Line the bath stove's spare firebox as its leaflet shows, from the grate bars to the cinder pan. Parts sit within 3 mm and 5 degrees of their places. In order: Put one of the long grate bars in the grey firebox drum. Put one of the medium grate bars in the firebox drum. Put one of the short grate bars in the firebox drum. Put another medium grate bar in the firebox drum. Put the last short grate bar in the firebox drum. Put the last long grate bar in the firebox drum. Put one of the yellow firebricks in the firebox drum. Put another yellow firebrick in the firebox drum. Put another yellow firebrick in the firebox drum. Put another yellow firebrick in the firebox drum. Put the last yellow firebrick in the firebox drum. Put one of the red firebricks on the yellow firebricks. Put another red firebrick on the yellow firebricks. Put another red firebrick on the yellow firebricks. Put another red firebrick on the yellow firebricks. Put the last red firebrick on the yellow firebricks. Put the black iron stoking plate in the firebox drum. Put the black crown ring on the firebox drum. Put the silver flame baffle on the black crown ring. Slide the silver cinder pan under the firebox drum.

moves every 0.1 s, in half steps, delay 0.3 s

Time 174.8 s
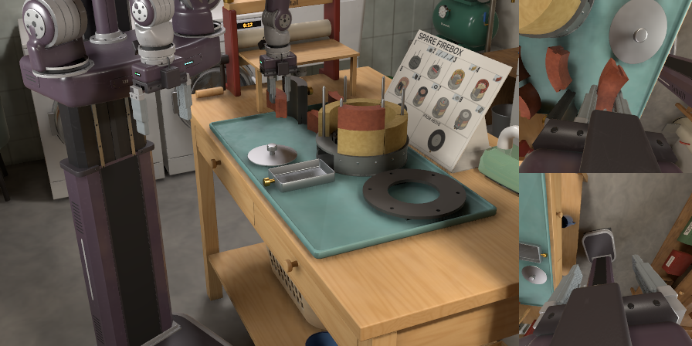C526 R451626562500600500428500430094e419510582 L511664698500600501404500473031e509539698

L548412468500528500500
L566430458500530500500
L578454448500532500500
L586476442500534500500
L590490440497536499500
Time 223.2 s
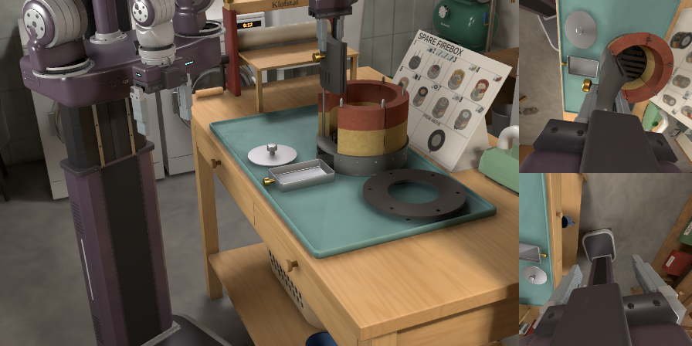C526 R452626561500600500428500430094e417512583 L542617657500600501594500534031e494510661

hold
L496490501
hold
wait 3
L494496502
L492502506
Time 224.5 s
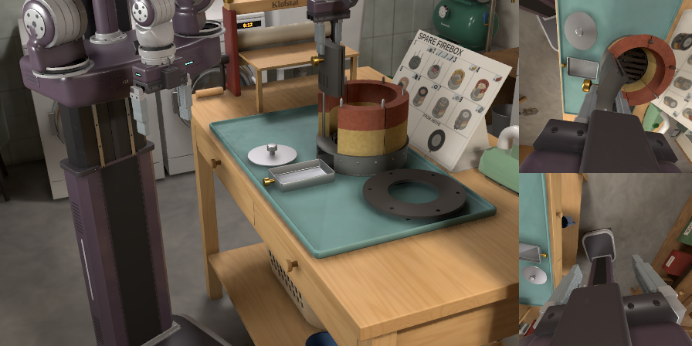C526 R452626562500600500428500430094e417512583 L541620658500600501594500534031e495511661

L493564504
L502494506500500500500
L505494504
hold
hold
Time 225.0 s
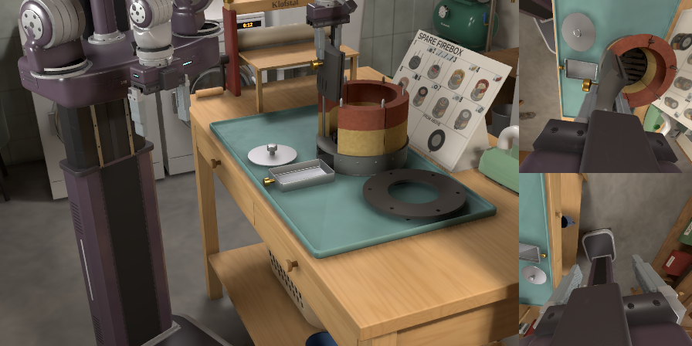C526 R451626561500600500428500431094e417512583 L541622657501600504594498533031e497512661

hold
L496494501
L496488501
L496480501497500499500
L496472501494500499500
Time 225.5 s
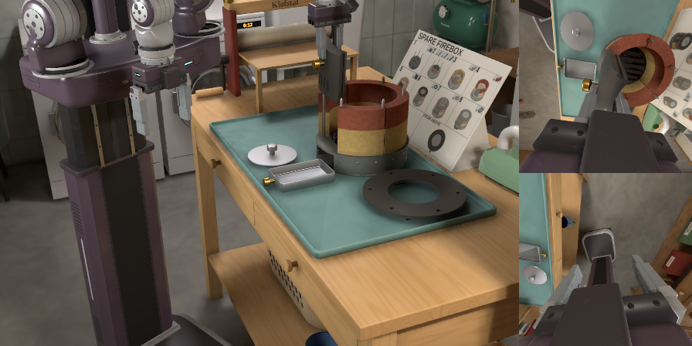C526 R451626561500600500428500430094e417512583 L542622657502600503594497533031e496512661

L493470500491500497500
L489476498486502497500
L489484498486502497500
L493488500493500497500
L497490502499500498500
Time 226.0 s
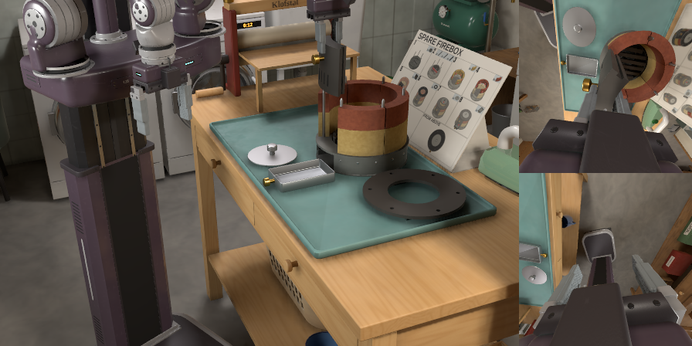C526 R452626562500600500428500430094e417512583 L541618657503600496594499533031e493510662

hold
hold
hold
hold
hold
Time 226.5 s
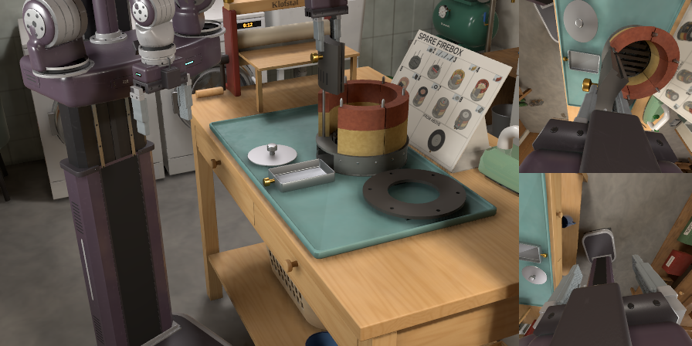C526 R452626562500600500428500430094e417512583 L541618657503600491595500533031e492510664

L496498501
L496504498
L496508498
L496510501
L496510501
L496508501
L493508500
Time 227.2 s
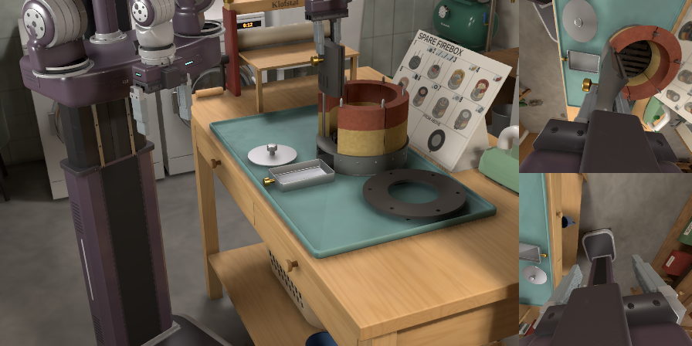C526 R452626562500600500428500430094e417512583 L541620657504600491595500533031e493511664

L493508500
L496506501
L497504499
L496500501
hold
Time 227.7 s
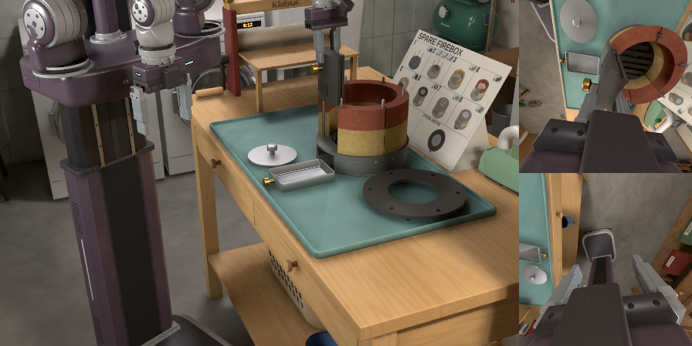C526 R452626562500600500428500430094e417512583 L541625657504600491595499533031e497513663

hold
hold
L496504501
L496522501
L496546501
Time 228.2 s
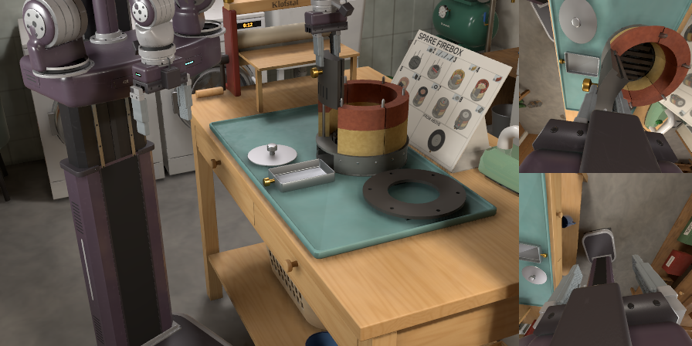C526 R451626562500600500428500430094e417512583 L541627657504600491595500533031e498514664

L496564501
L494574499
L493574500
L493560500501500502500
L493544500
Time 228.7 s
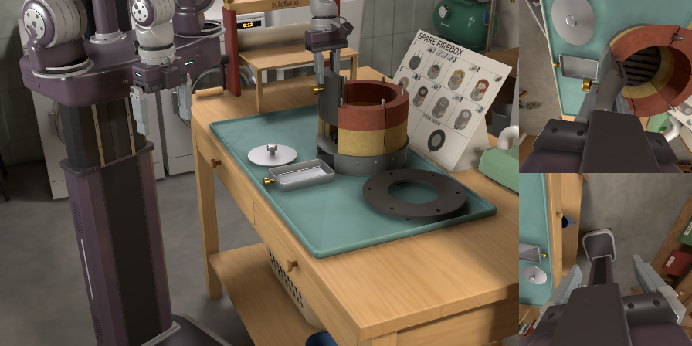C526 R452626562500600500428500430094e417512583 L541641657504599491595499533031e506521663

L493526500
L493512500
hold
hold
L493492500
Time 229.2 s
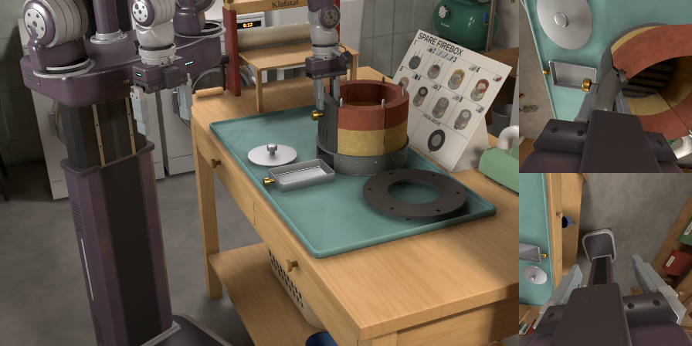C526 R452626562500600500428500430094e417512583 L541656657503600491594500533031e515533663

hold
L493498500500500500515
hold
hold
hold
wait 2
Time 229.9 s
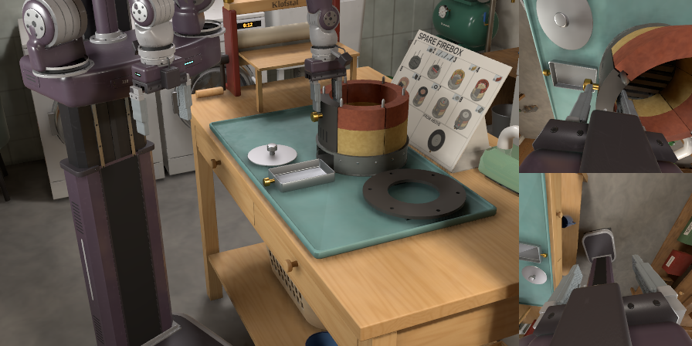C526 R451626561500600500428500431094e417512583 L541657657504600491594500533046e516534663

hold
hold
L497488499
L498476501
L498458501
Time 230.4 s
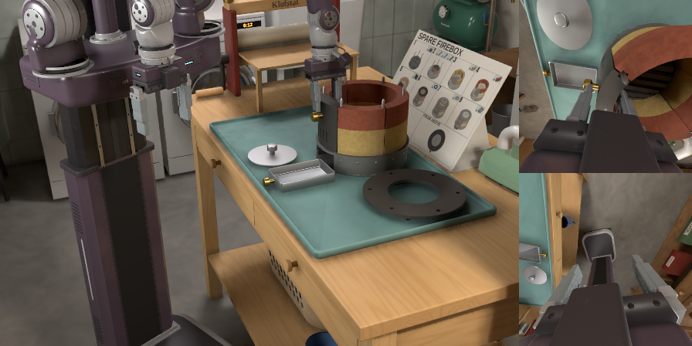C526 R451626562500600500428500430094e417512583 L541657657503600491594500533046e516534663

L498442501
L497436499
L497438499
L498452501
L498470501
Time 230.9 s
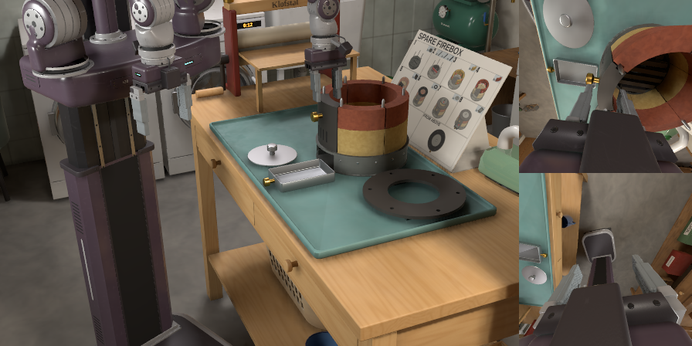C526 R451626562500600500428500430094e417512583 L541649657504600491594499533046e512527663

hold
L500496500
hold
hold
hold
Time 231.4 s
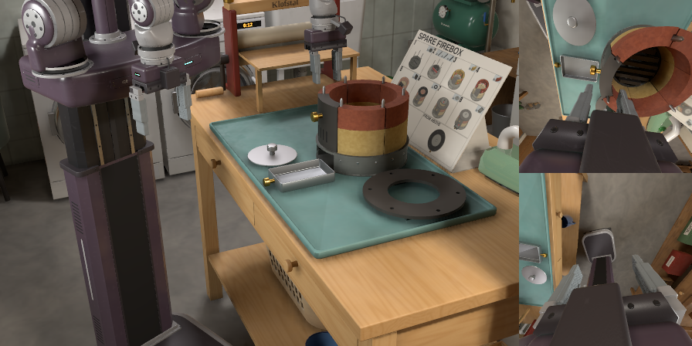C526 R451626561500600500428500430094e417512583 L540638657504600491594500533046e506520663

hold
hold
L499496498
hold
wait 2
B500499502
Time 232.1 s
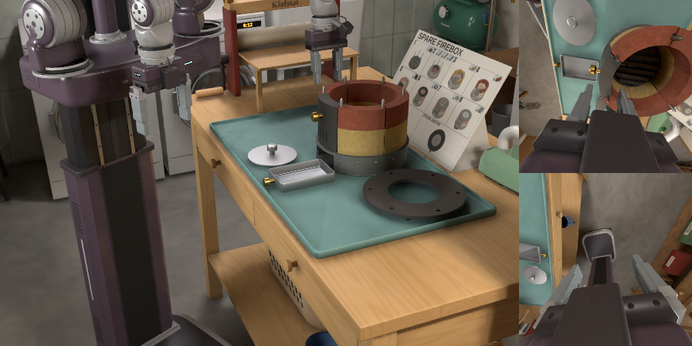C526 R451626562500600500428500430094e417512583 L541638657503600491595500533046e506520663

B502498507
B504496516
B505493525
B507491533
B509489541
B510487548
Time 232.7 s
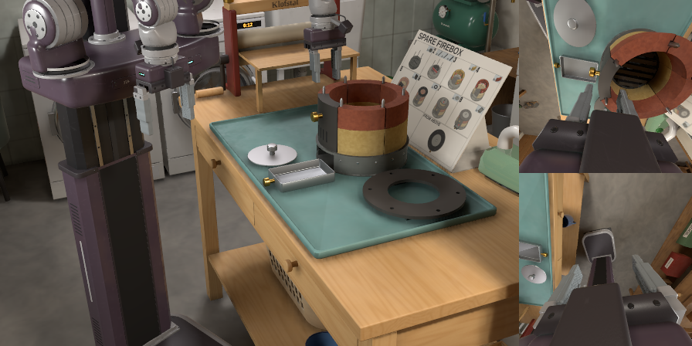C526 R454625561500600500431500428094e419512582 L540638660504600491593500536046e506520664

B511486555
B513484561
B515483566
B516482571
B517480575
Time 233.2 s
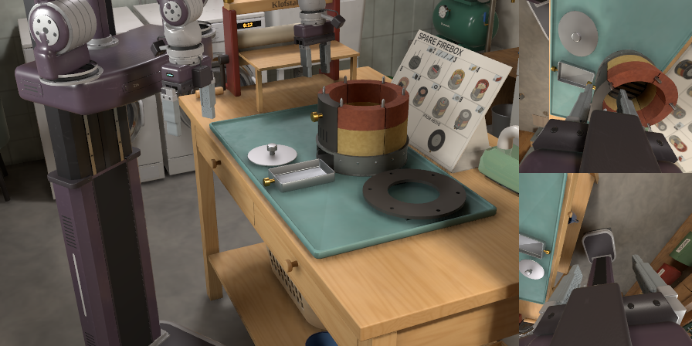C526 R467626560500600500444500417094e428512575 L534638672505600492585500552046e500520671

B517479578
B517480580
B518480581
B518479581
B518479581
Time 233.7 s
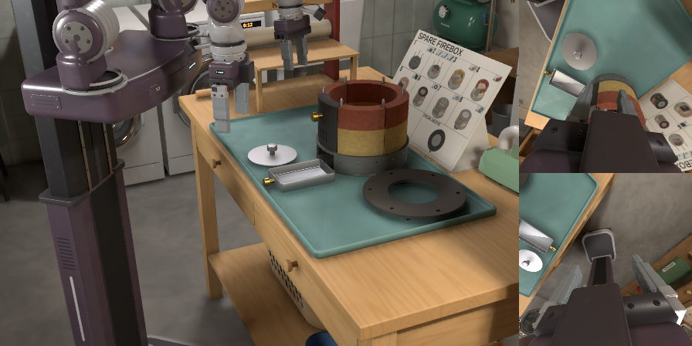C526 R487626564500600500470500405094e445512567 L521638690507600494567500574046e489520679

B518479578
B517480575
B516481573
B515483569
L497500501 B514484563
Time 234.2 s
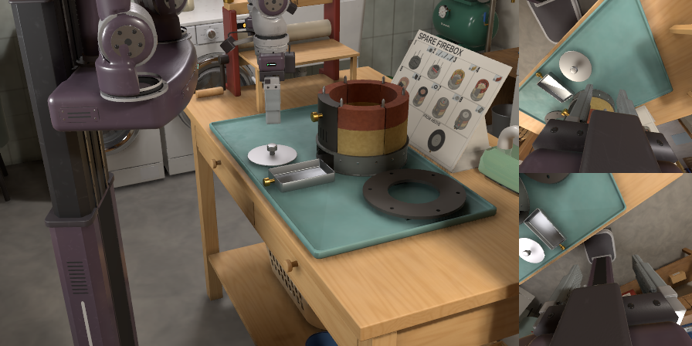C526 R508626574500600500500500400094e467512564 L501638704509600496542500591046e474520684

B512485557
B511486551
B509488544
B507491536
B506493528
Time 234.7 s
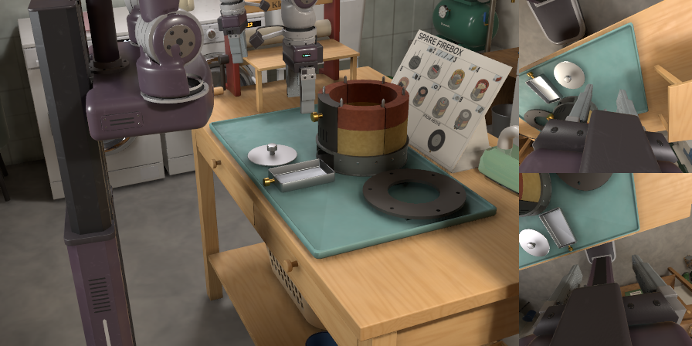C526 R521626586500600500525500403094e484512567 L483638712509600498519500598046e461520685

B505494520
B502497512
hold
hold
hold
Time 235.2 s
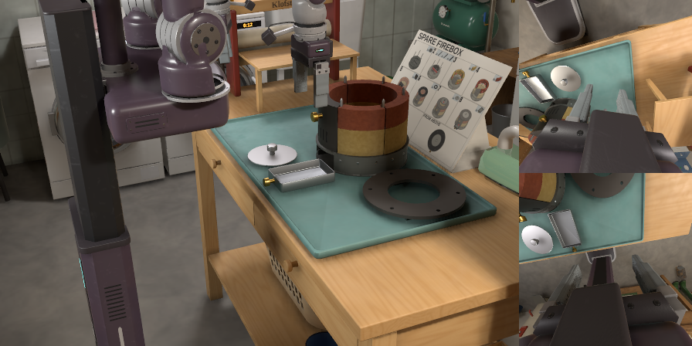C526 R526626593500600500535500406094e493512570 L474638713510600499507500600046e455520684

hold
hold
R511500498500500500482 L510498488500502500530
R522500495501498498500 L521498475500506500500
R535498494501496498500 L537498457501514503500
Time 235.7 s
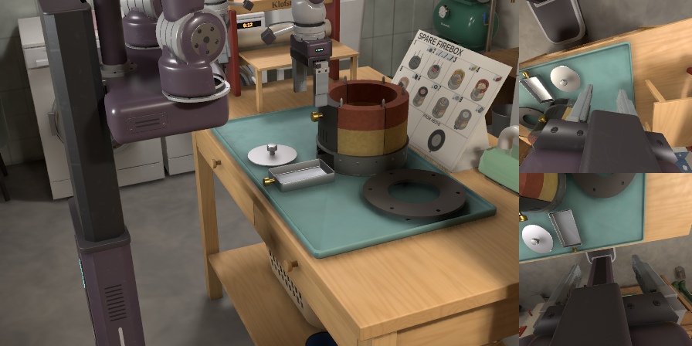C526 R526626593500600500536500407094e493512571 L474638713510600500507500600046e454520684

R549498494501496498500 L554498440502520504500
R562500493502494497500 L565498426501526506500
R569500493502492494500 L571498420499532504500
R574498493502492494500 L573498421499538504500
R578498494502490494500 L571498420501540506500
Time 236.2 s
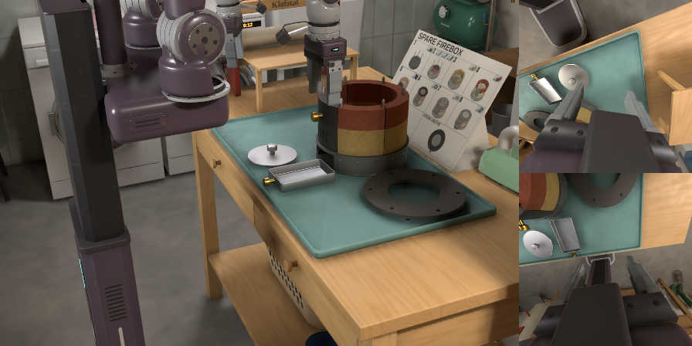C526 R535626593501600501538500408076e497513571 L483638703507600500519499598076e460519679

R580498495503488492500 L570498422501544506500
R580498495503488492500 L570498422501546506500
R580500495503486492500 L570498422504548505500
R578502494504486493500 L572498423504550505500
R580504495505486492500 L572500423504552505500
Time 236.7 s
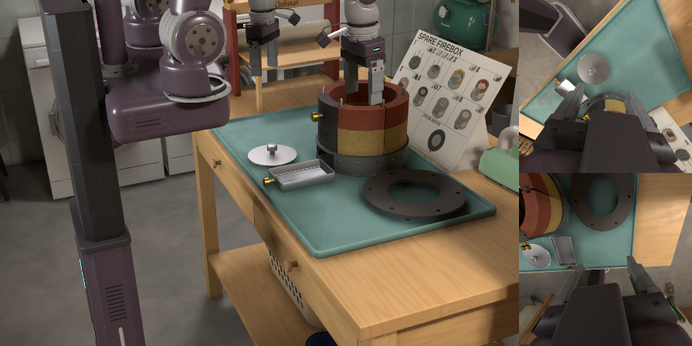C526 R557625591506600503547500412076e508518571 L503638682500600501554500584076e474519667

R580510495504486491500 L574500424507554504500
R577518495504486491500 L574502424507554504500
R572526496505486492500 L574504424507554504500
R566536498505486492500 L572508425506554502500
R560546499505486492500 L572512425507554500500
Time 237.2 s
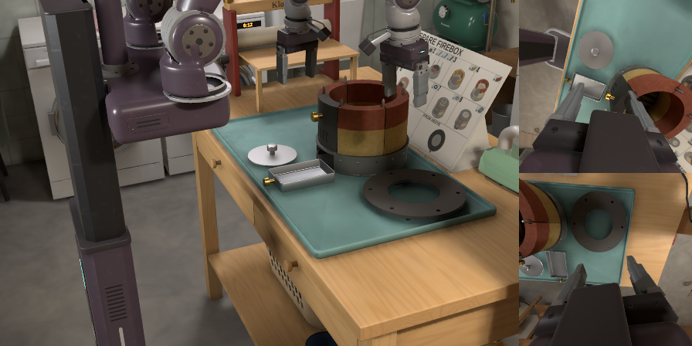C526 R579628590511599508558500419076e520526570 L523638661495600509587500549076e486523652

R553554499505486492500 L574516427507552500500
R546560499505486492500 L573520428507550500500
R538566501505486492500 L570530429508550498500
R531568501504488493500 L569538430508548495500
R523572501504488493500 L567548434508546495500
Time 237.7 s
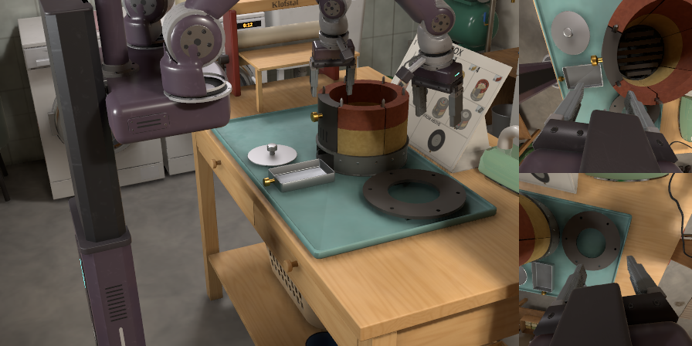C526 R596640589514598515569501427076e533540569 L544642640499598518600501502076e497533637

R518574502504490493500 L561560439505544496500
R511572502504492493500 L553572448505540496500
R506568502503492495500 L542582458505534496500
R503560502502492497500 L529588471503530495500
R501552503502494497500 L518584483502524494500
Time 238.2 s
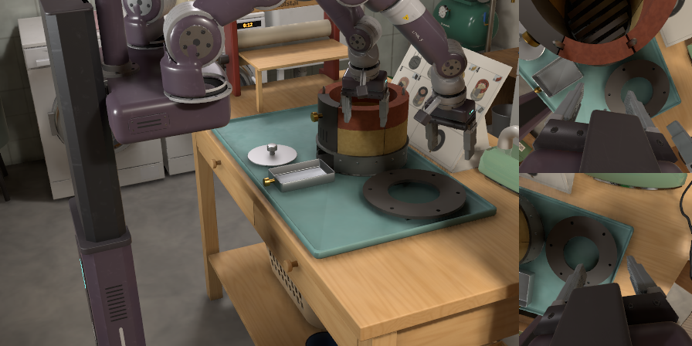C526 R604660589517596520576500436076e541559568 L562655622509597523592501460076e506551624

R498538503 L509562494501516496500
R498524503502498497500 L501538498501510496500
R496510502 L497518501
hold
hold
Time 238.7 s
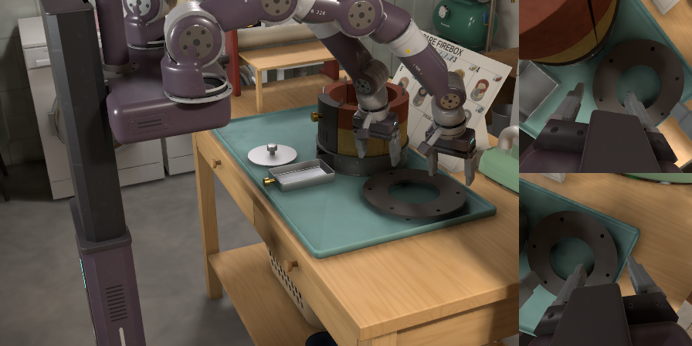C526 R606675589518596523580500440076e544573567 L569675616516596524581501441076e510573619

hold
L498498503
hold
L495498504
R495496504 L496498507
hold
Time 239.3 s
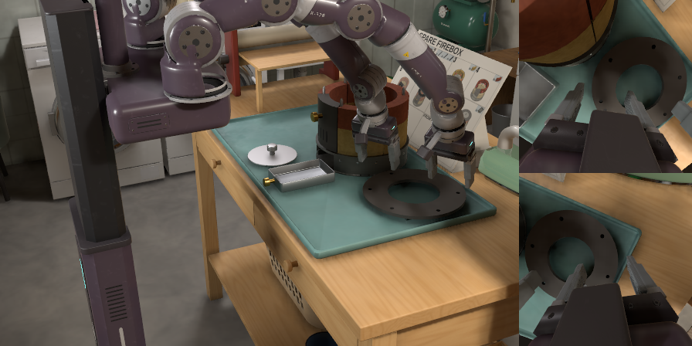C526 R606676589518595524580500440076e544574567 L569677616518595524580500440076e510575619

R496496502
hold
hold
hold
hold
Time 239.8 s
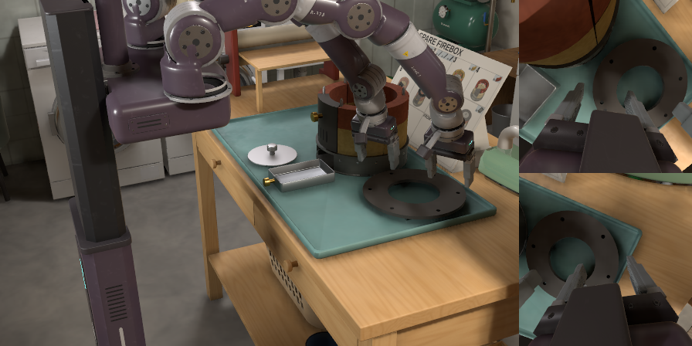C526 R605676590518595524580500440076e544574567 L569677617518596524580500440076e510575619

hold
hold
hold
L496496499
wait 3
R499508504 L499510504
R502524508 L501522506
R505540510 L505538508
R505552510 L505550510
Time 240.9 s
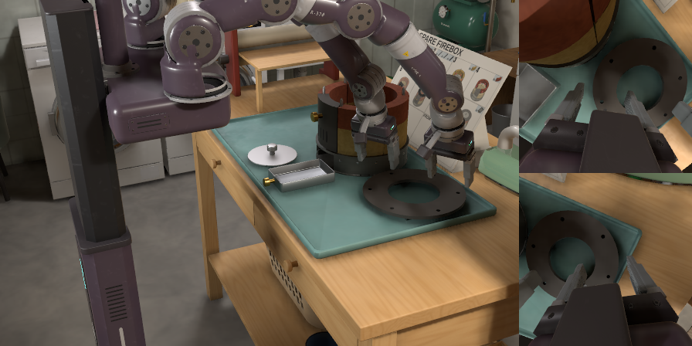C526 R605676590518595524580500440076e544574567 L568677617518595524580500440076e510575619

R503554507498502499500 L502552508
R501546503 L498546503
R497536501 L496536499498502499500
R496526499 L496524499
R497512501 L496512502
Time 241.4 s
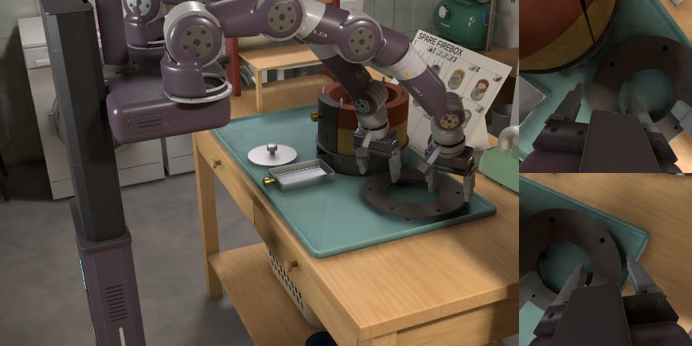C526 R607687592518596523580500440076e544587569 L570688618517596524580500440076e510587620

L496504502500500500500
hold
hold
R497498501500500500460 L497496501500500500460
R497498501500500500460 L497496501500500500460
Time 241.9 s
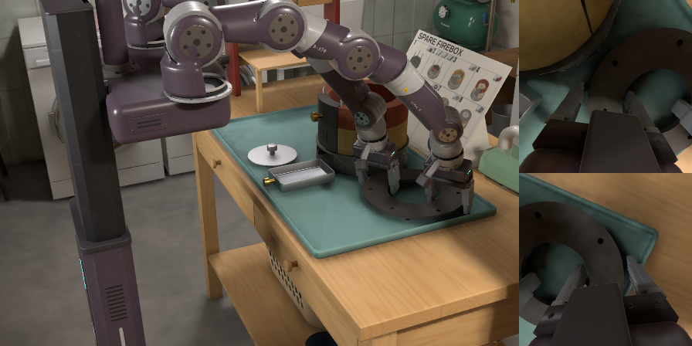C526 R607694592518596523580499440076e544594569 L570694618517596523580500440076e510594620

R496496499500500500460 L497498501500500500460
R498496499499500497490 L496498502500500500490
R500496500499500497490 L496498502500500500490
R500496500500500500490 L496498502500500500490
hold
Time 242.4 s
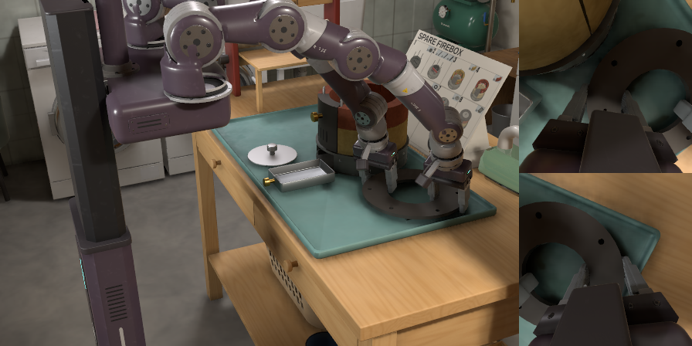C526 R607694592518596523580500440060e544595569 L570694618517596523580500440060e510594620

hold
hold
R498496499499500497500
hold
hold
R500486500 L496488502
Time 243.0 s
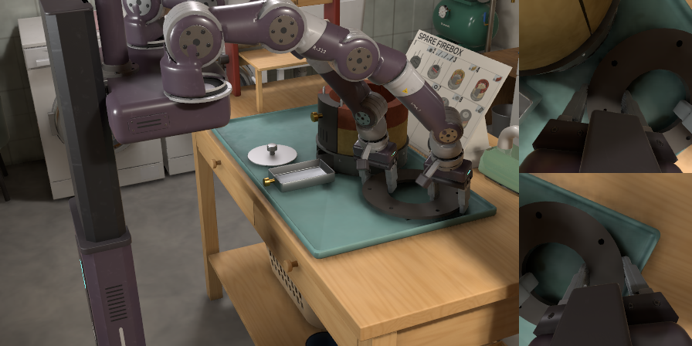C526 R607694592517596523580500440061e544595569 L570694618517596523580500440060e510594620

R500474500 L496476502
R502452501 L497454501
R498434499 L494436501501500498500
R498426499 L494428501
R498430499 L494432501
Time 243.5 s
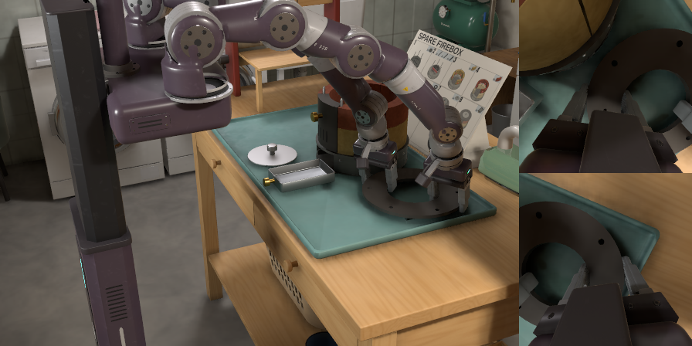C526 R607693592518596523580500440061e544592569 L570693618517596523580500440060e510592620

R500446500 L496448502
R502464501 L498466503
R502480501 L498482503
L497490501
hold
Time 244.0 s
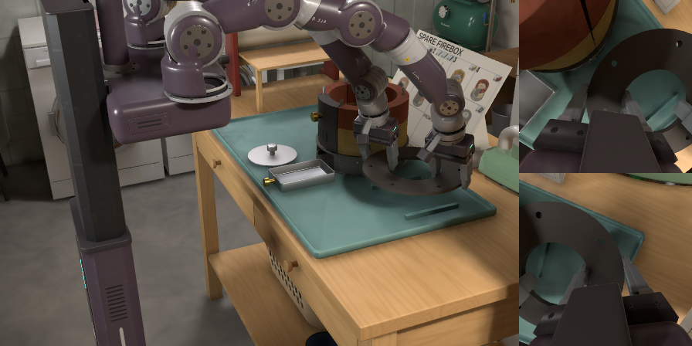C526 R607678592518596523580500440061e544577569 L570678618517596523580500440060e510576620

hold
R497474501 L494478501
R497456501 L496460502
R496430502 L495434504
R495410504 L492412505
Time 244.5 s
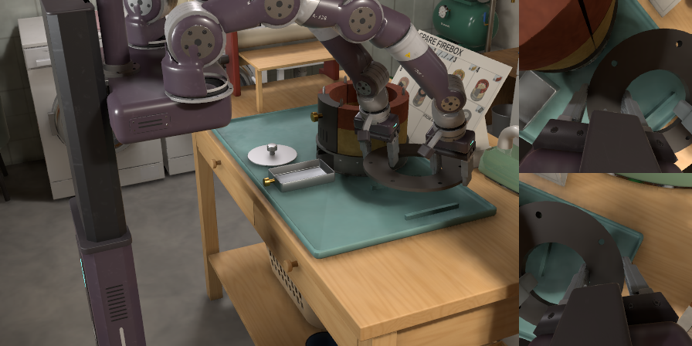C526 R607676592518596523580500440061e544576569 L570676618517596523580500440060e510575620

R495394508 L493396507
R493390514 L491394513
R488394526500500500500 L487396527
R483404541 L482406543
R474434566 L474438566
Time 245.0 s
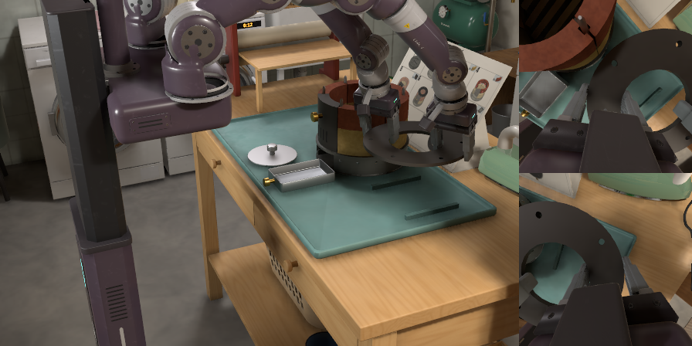C526 R606659593518596523580499439061e541560569 L570658619518596523580500440060e508559621

R467466588 L465470587500500500500
R462486599 L460488598
R462488599 L459494600
R461490596 L458496597
R459484595 L457498596
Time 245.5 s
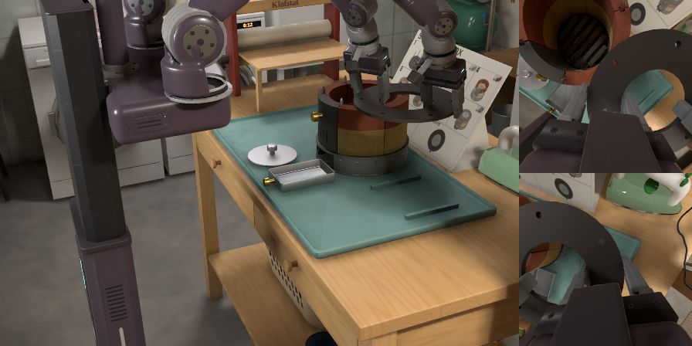C526 R601640607518596523579499439061e535547576 L564640633518596522579499439060e501540631

R459486595 L457498596
R458490597503498499500 L457500596
R463492593 L459502593
R466494585 L462504585
R476496563 L472506561
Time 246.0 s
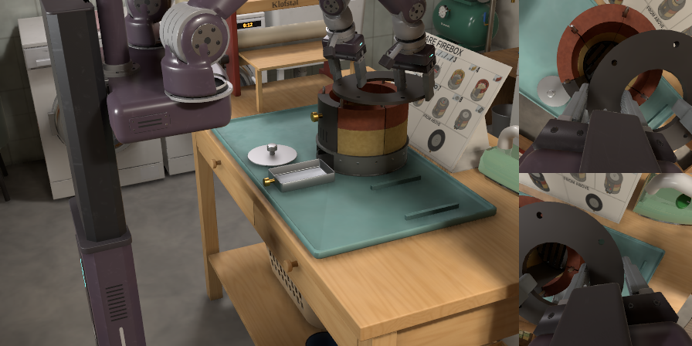C526 R590640633519596522579499438061e529547591 L554640660519596522579498439060e496533646

R486496536 L482506536
R493492515 L490502512
L493498500
hold
hold
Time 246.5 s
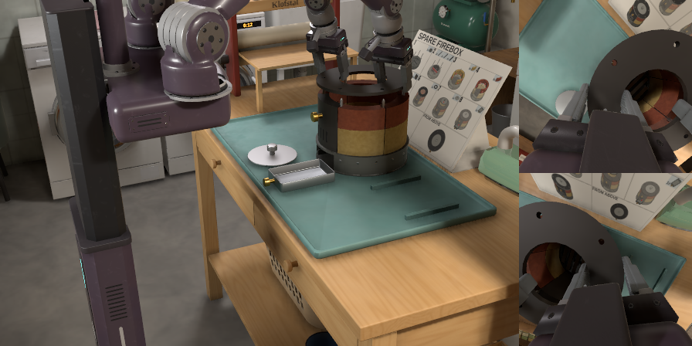C526 R583642653519596521579498439061e525553601 L547642680519596522579498439060e494533657

hold
hold
hold
hold
R502498497503496502500 L498504496502498504500
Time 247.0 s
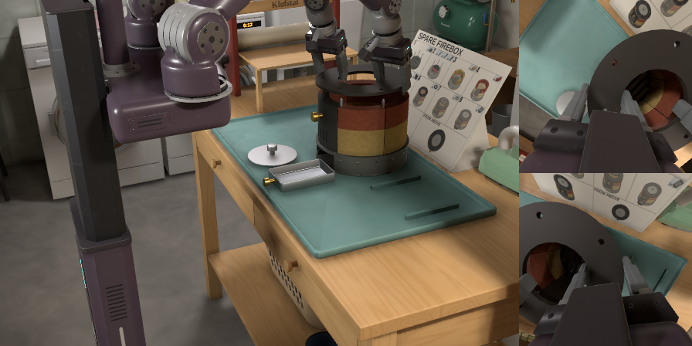C526 R583642654519596522579499439061e525553602 L547642680519596522580498439060e494533657

R506508499505494503500 L497512493504496505500
R504512498 L499516494
R502510497 L499516494
R499506497 L496514495
R498504499 L493512496
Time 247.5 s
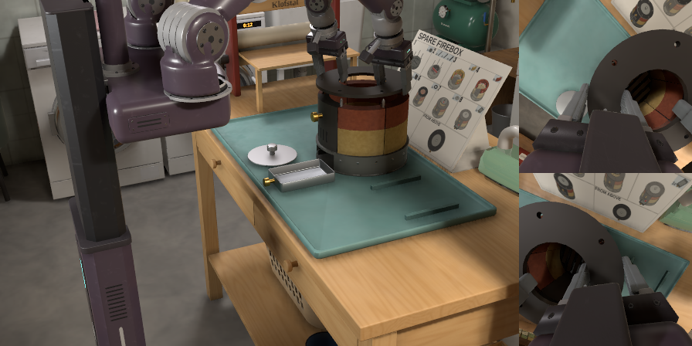C526 R583644654517596523580500440061e526556602 L547644680517596523581500441060e495534657

hold
R499492497
L495496497
hold
L495498497
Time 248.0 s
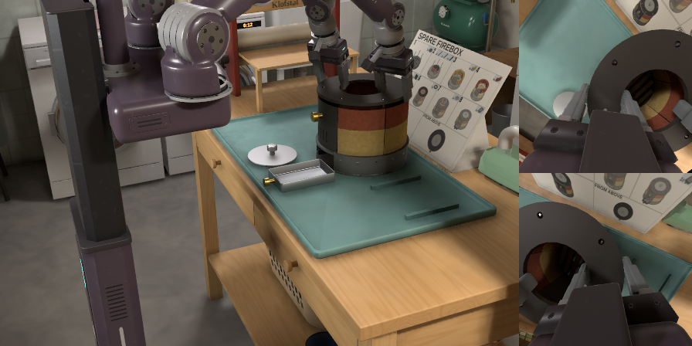C526 R584648654517596524581500441061e527559602 L547648680517596524581500442060e496537657

R497496498 L494502498
R497500498 L494508498
R499504497 L495510497
R499502497 L495508497
hold
L495500497
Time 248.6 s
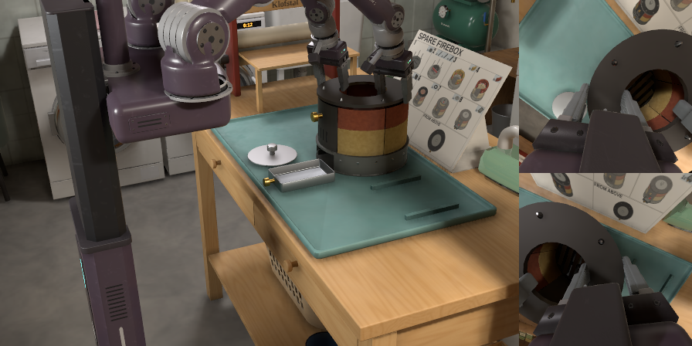C526 R584650654517596523581500441061e527559602 L547650680517596524581500441060e497538657

R498492499
hold
R498500499500500500517 L495500497501500503518
hold
R498498496500500500500
Re503508499 Le508498503
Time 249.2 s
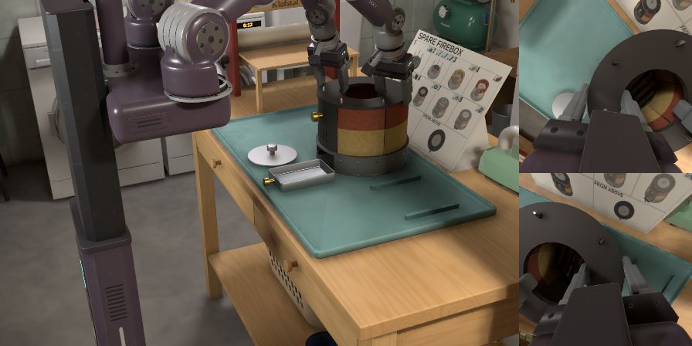C526 R584651654517596524581501441061e527561602 L547651680517596524581501442060e497539657

hold
hold
hold
hold
hold
